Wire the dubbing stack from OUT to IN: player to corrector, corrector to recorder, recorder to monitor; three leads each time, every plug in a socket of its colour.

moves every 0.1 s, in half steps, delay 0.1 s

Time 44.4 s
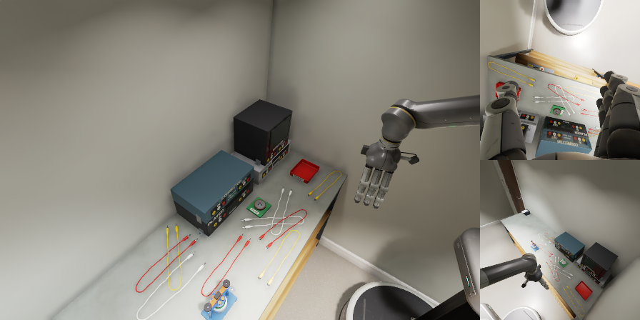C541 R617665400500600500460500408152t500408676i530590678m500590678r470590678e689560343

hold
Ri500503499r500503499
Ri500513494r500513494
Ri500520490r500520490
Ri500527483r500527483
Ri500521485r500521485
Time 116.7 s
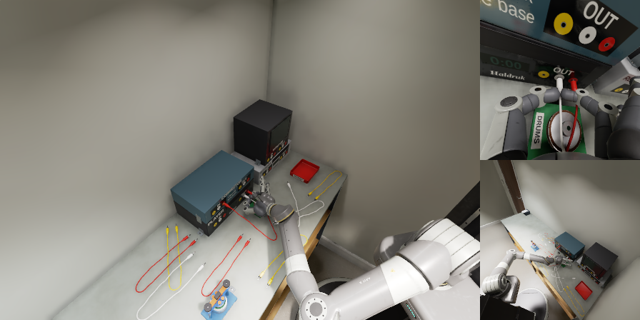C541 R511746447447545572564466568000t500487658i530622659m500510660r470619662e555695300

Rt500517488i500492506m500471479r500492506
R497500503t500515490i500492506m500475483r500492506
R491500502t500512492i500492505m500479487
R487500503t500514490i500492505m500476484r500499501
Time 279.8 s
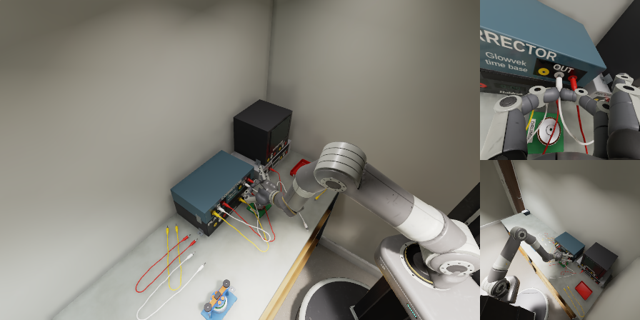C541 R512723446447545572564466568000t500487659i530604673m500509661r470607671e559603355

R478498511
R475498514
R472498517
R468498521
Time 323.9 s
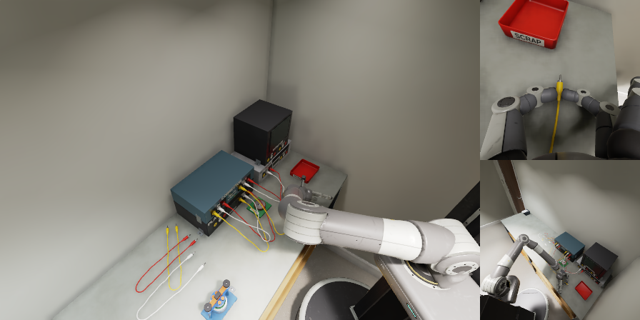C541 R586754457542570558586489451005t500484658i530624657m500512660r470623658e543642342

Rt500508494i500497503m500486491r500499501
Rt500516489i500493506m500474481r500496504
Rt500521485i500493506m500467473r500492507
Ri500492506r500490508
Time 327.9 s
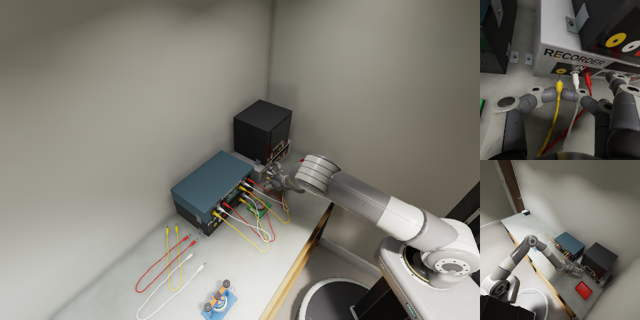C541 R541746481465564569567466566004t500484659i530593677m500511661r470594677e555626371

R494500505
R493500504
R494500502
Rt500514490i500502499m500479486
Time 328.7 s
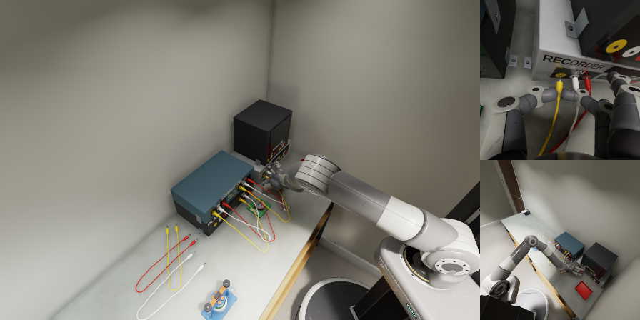C541 R539746483465564569567466566004t500484659i530594676m500511661r470594677e555627371

R501498504503500503500
R502498506504500504500
R505498509504500504500
R504498507504500504500t500521484i500499500m500469476r500499500
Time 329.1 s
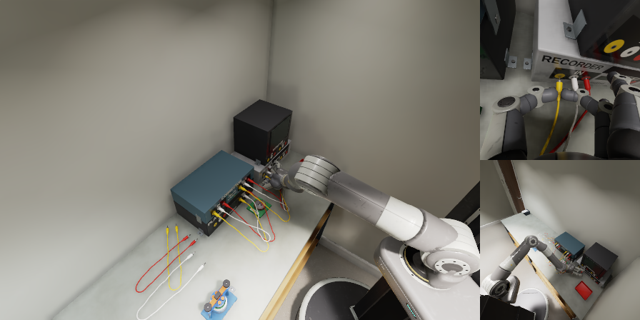C541 R539746483464562570568466565004t500484659i530595676m500511661r470594677e554628371

R500498508t500523482m500466472
R494498508t500523483
R491496508i500501500r500501500
R488498508m500465471
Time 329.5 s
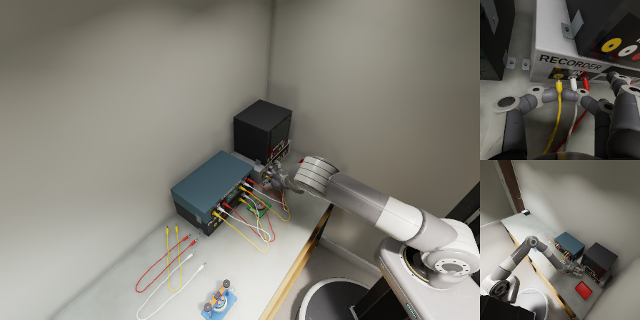C541 R539746484462560571568466565004t500485658i530593676m500512662r470593677e554629372

R488498508
R487496509
R485498510
R484498509
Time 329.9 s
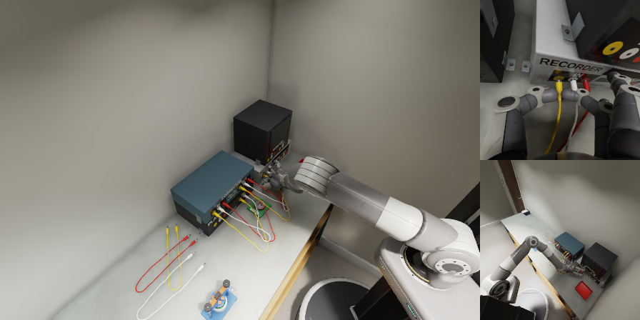C541 R539746485463560571568466565004t500485658i530595676m500512662r470595677e554629372

hold
hold
R493498504t500517489m500471480
R500500500t500506496m500489494
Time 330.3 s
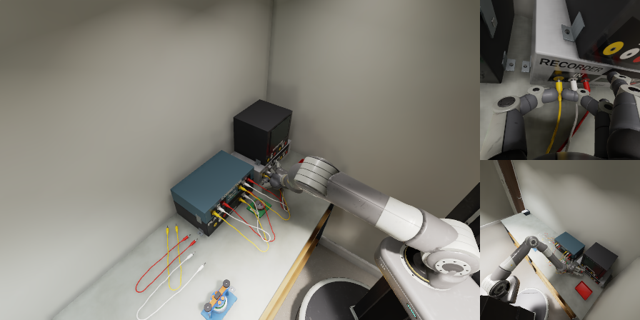C541 R539746485463560571569466564004t500485658i530595676m500512662r470595677e554629372

R501502499t500499500m500501500e497504497
R501502499t500498500m500502500e496504496
R504504496504494504500t500496500m500504500e497514503
R510504494511490512500t500495500m500505500
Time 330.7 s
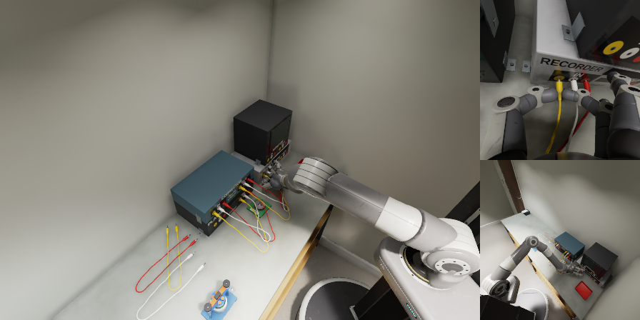C541 R539746484460559571568466566007t500483658i530595676m500514662r470595677e554630372

R514508495517484517500t500495500i500515492m500508499r500515492
R510506496520482520500i500517491m500505499r500520488
R509506498515488514500i500520488m500502499r500521487
Ri500516489r500516489
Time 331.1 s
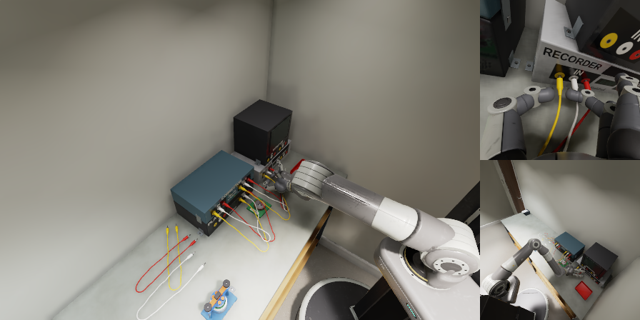C541 R541747483447545572565466568018t500479658i530611667m500520661r470613666e555638377

Ri500512490r500511492
Ri500507494r500506495
Rt500505500i500504497m500495499r500503497
R500498500m500494500r500502498
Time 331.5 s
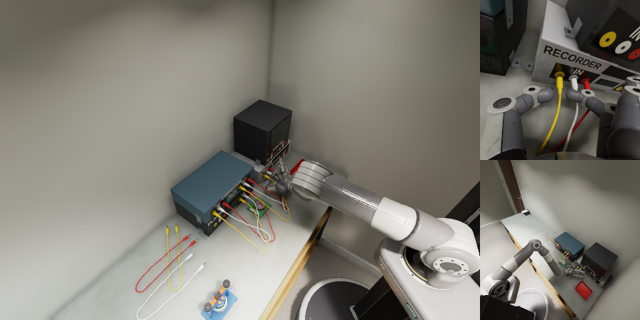C541 R541747483447544572565466568016t500479658i530621660m500519660r470623659e555638377

R499496499
Rt500504500m500495500
Rt500503500m500494500
Rt500504500
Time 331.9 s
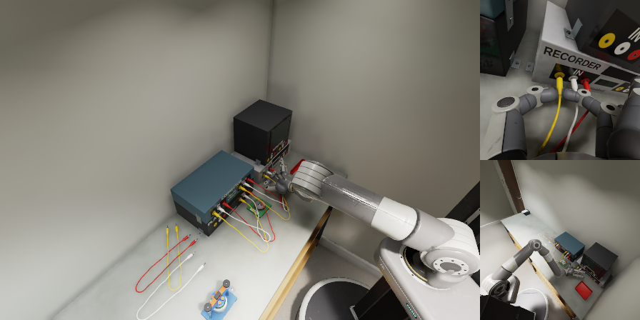C541 R541747483447544572565466568006t500484658i530624657m500513660r470622659e555638377

R501498499t500504500m500495500
Rt500504500m500500499
R500500500t500503498i500499501m500494497
Ri500496503m500493496r500501499
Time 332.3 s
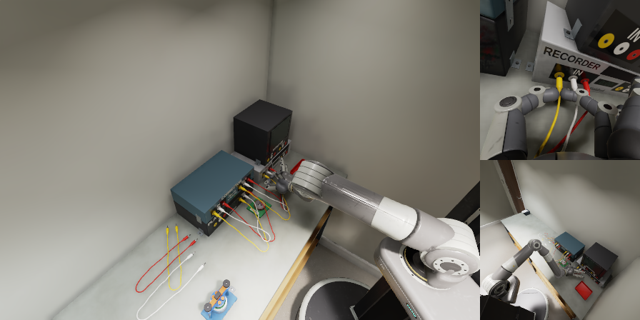C541 R541746483447544572565466568001t500487659i530625657m500511661r470622659e555637377

Ri500495505m500492496r500499500
Rt500503498i500494505m500492496r500499501
R500498500t500504497i500495504m500492495r500499500
Rt500505497m500491495r500501499
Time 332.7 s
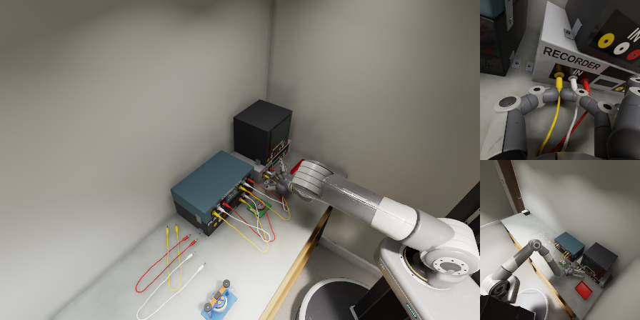C541 R541746483447544572565466568000t500486658i530619662m500509661r470618663e555637377

R496498501i500496503m500490495
R490498504i500496503m500489494r500495504
R486498505t500506497r500495504
R483500505t500507496m500488493
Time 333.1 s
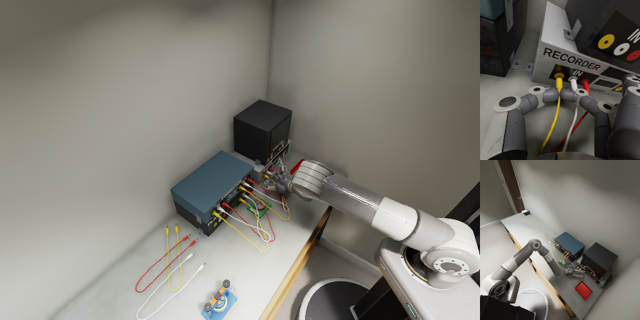C541 R540746483447544572565466568000t500486658i530614665m500509660r470617664e555637377

R481502506m500487493r500498501
R478502509i500499501
R477500510t500508496m500485492r500498501
R474500513i500498501r500498501
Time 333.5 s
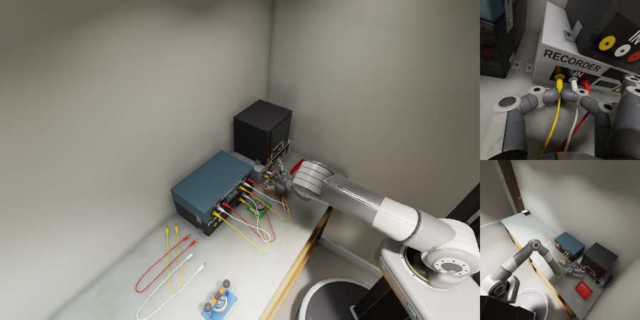C541 R540746483448544573565466568000t500487657i530613667m500510660r470613666e555637377

R471500515
R468500518t500509496m500483492r500498501
hold
Rt500509496i500499501m500481491r500499501
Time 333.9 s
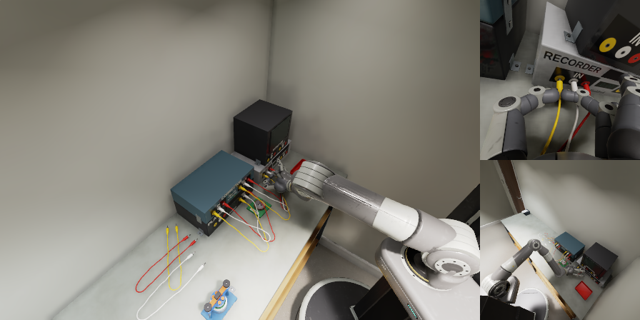C541 R539746484448545573565466568001t500487656i530611668m500511659r470611668e555637377

hold
Rt500510495i500498501m500480490r500498501
hold
R477502510t500511495i500498501m500478489r500498501e497512500
R484502503e496508496
R490502504t500512494i500498501m500477488r500498501
R493502504
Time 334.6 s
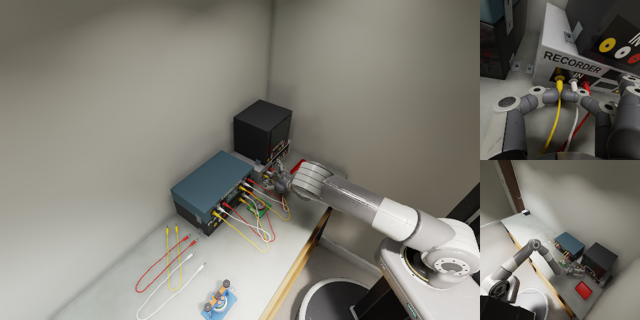C541 R539746484447544573565466568001t500487656i530608669m500511659r470608669e554638376

R493500504t500513493i500498501m500476486r500498502
hold
R485500508t500514491i500498501m500475484r500498501
R480502510
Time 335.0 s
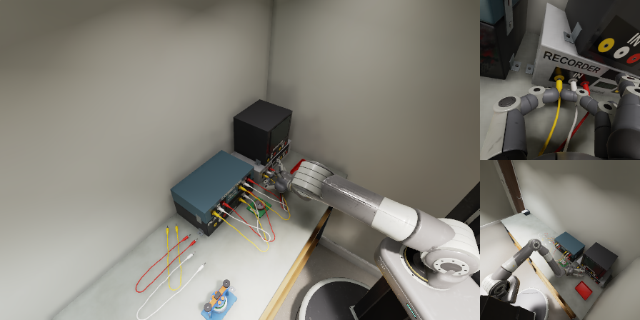C541 R540746484447544572565466568000t500486657i530606670m500510660r470606671e554637376

R474500513t500515491i500498502m500474483r500498501
R469502517
R469502517t500516491i500498501m500473482r500498501
R469504517
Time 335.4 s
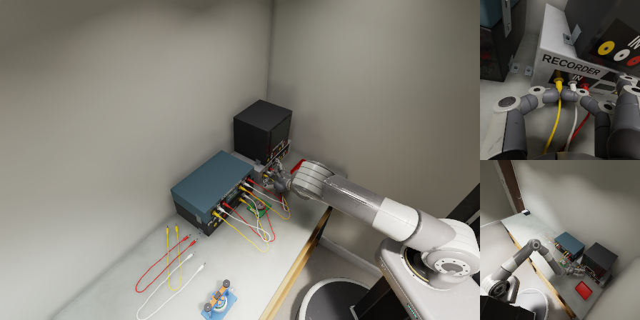C541 R539745485448544573565466568001t500487656i530604672m500511660r470604671e554637376

R469504519t500516491i500498501m500471481r500498501
hold
Rt500517490i500498501m500470480r500498501
hold
Rt500518490i500498501m500469479r500498501
hold
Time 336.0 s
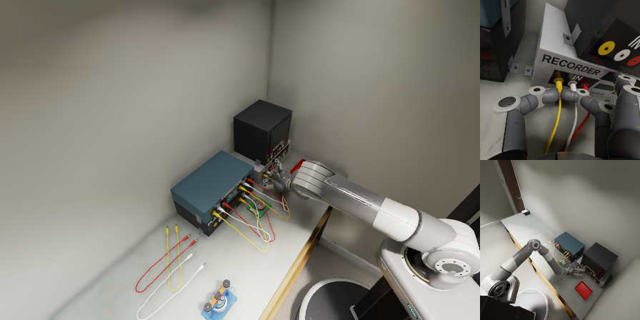C541 R539745485448545573565466568001t500487656i530600674m500511659r470600673e554637376

R472504517t500514493i500499501m500475485
R485506510t500505498i500499500m500490496
R496508504t500499500i500501500m500500501r500501500
R500508503t500498500i500501499m500502500
Rt500496500m500503500
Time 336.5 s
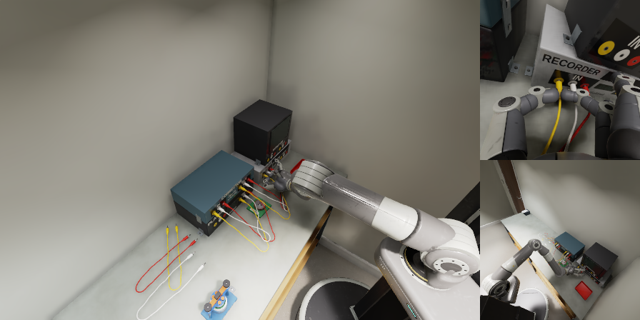C541 R539745485447544572565466568001t500486656i530601674m500511659r470601673e555637377

Rt500495500m500505500
R499498499t500490502i500512493m500510502r500511493
R505478488t500494501i500515491m500511502r500516490e498480489
R514452474497502500500t500496501i500515490m500506501r500516489e497452473
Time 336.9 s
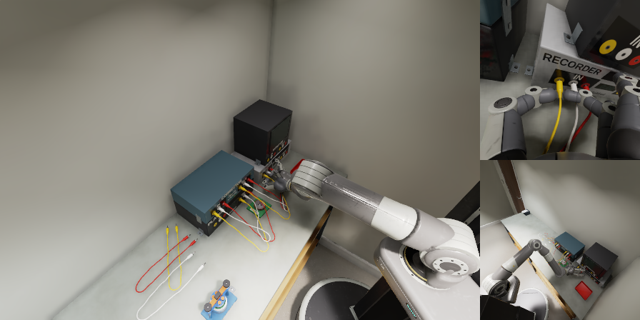C541 R539745484447544572565466568015t500480657i530607670m500518659r470607670e555637377

R524424460492506497500t500499501i500512491m500501500r500513490e504416459
R528404456489510494500i500510493m500499500r500508493e513382443
R530390455488512492500r500506495e528368435
R528388456485514492500i500504497e544366432
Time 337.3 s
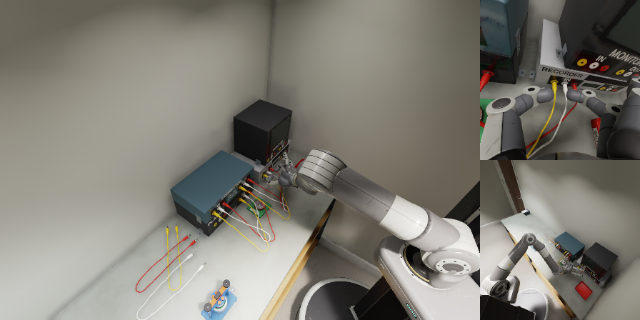C541 R545724475453551572568468566020t500477658i530623658m500521660r470623658e558613365

R525392456485514492500e555372430
R524398455485514492500e561386424
R516400446485514492500e571392418
R508402434486516494500
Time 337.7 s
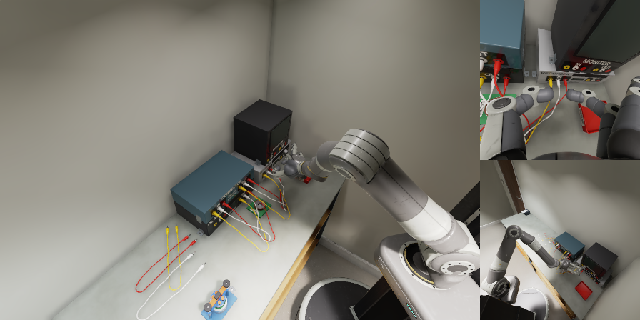C541 R550704466462560571572471563020t500477658i530625657m500521660r470625657e567593353

R500418428488516495500
R490440429490514495500e575436431
R483454430492514497500e555458432
R476466428493514498500e528480424
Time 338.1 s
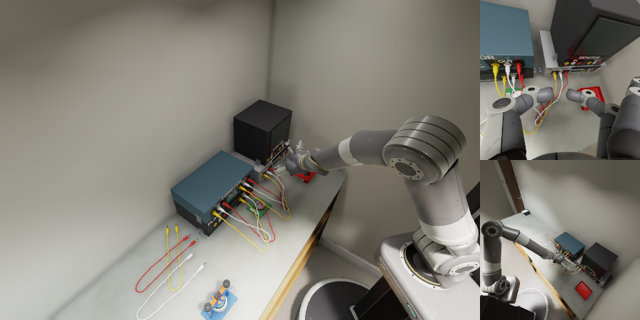C541 R549688451472566569578474557020t500477658i530625657m500521660r470625657e584574336

R473478428495512497500
R470484427497510497500
R469490423497512500500
R470498415499514501500
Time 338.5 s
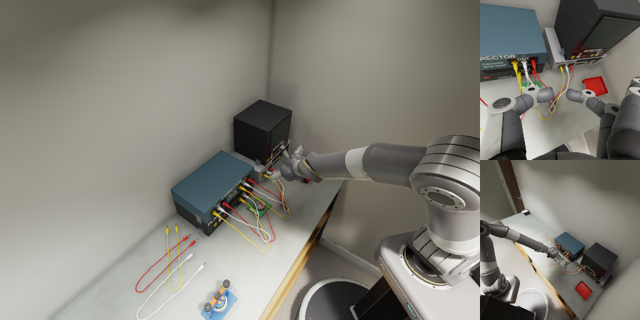C541 R543683433479569569583475550020t500477658i530625657m500521660r470625657e587574313

R469504408500516503500
R469516396500518503500
R471526386501518504500
R475536385502518506500
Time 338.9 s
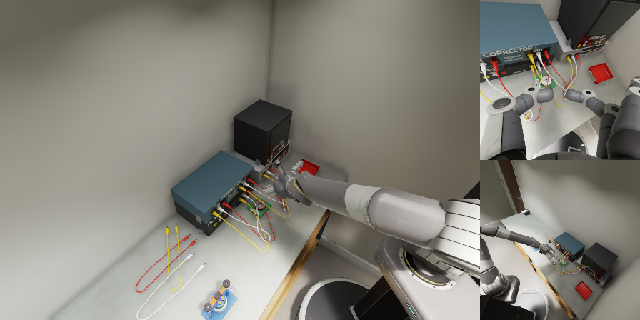C541 R536686410486569571590478538020t500477658i530625657m500521660r470625657e585586286

R480544387502520509500e510588382
R484550391502520509500e518594391
R486552397504520507500e523598402
R490548410505516506500e524586425
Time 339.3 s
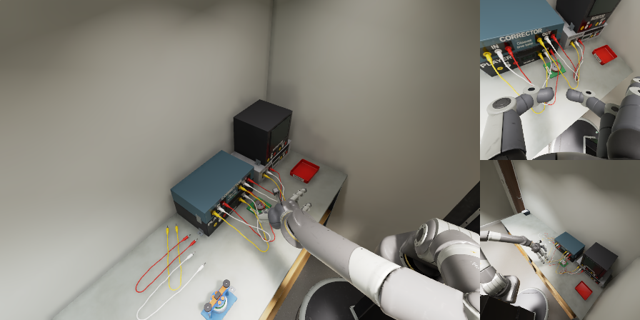C541 R533695389492566575595483525020t500477658i530625657m500521660r470625657e588601267

R494542430504512504500e523568445
R496532453501510504500
R497520470500506503500
R498510486500502500500
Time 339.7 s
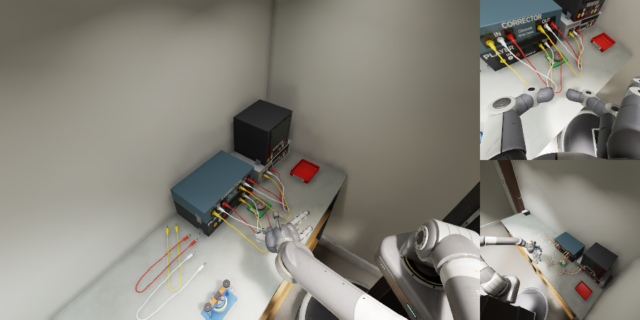C541 R532703374496563577598487515020t500477658i530625657m500521660r470625657e593619252

hold
hold
R500500500
hold
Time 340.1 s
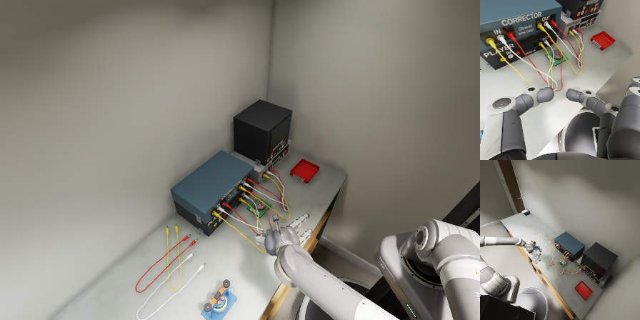C541 R532704374497563577598486515020t500477658i530625657m500521660r470625657e593620252

B500500503
B500500510
B500500520
B500500530
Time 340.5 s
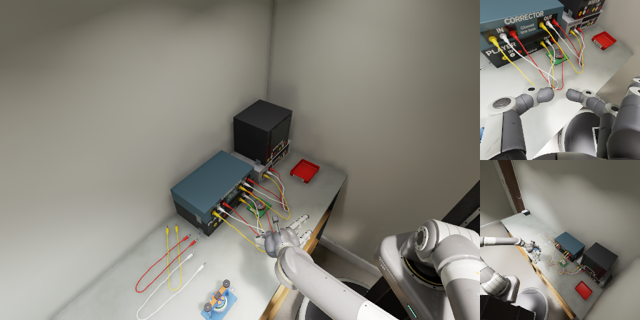C541 R531704372495564577597486517020t500477658i530625657m500521660r470625657e594619251

B500500539
B500500547
R500500497 B500500554
B500500560
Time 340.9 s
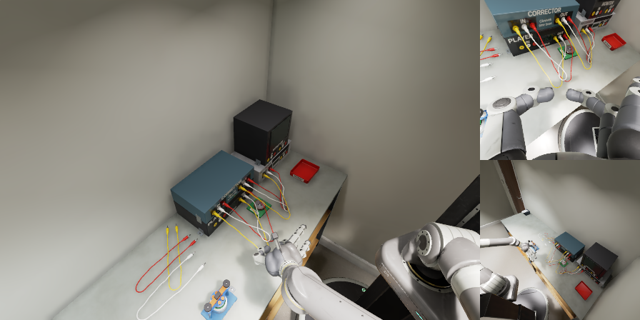C541 R527704353484564576594486532020t500477658i530625657m500521660r470625657e608619243

B500500566
B500500571
R500500500 B500500575
B500500579
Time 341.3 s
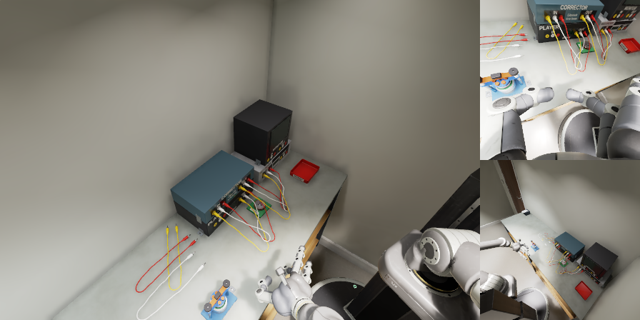C541 R526704325468563570585486551020t500477658i530625657m500521660r470625657e629620235

B500500580
B500500580
B500500579
B500500578
